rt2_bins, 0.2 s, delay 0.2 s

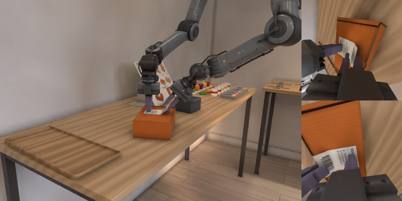R 401 -16 89, 0 0 -100, 93 -37 0, 0. L 324 15 108, 59 -24 -77, -71 29 -64, 16. Base. Camera 621 1049 402, -20 -95 -24, -98 21 2

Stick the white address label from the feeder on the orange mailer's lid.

0 128 128 128 128 128 128 255 121 134 140 128 128 128 211 128 128 128
